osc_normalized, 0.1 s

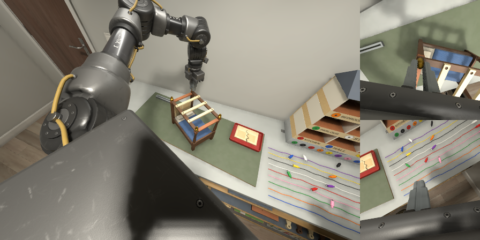R 488 -321 1095, 57 6 -82, 9 -100 -1, 0. L 564 428 1053, 0 0 -100, -21 -98 0, 13. Base. Head 46 53. Camera 101 53 1532, 42 43 -80, 72 -69 0

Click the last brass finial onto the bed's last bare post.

[0.000, 0.000, 0.000, 0.000, 0.000, 0.000, 1.00, -0.001, -0.001, -0.031, 0.000, 0.000, 0.000, 1.00, 0.000, 0.000, 0.000, 0.000, 0.000]
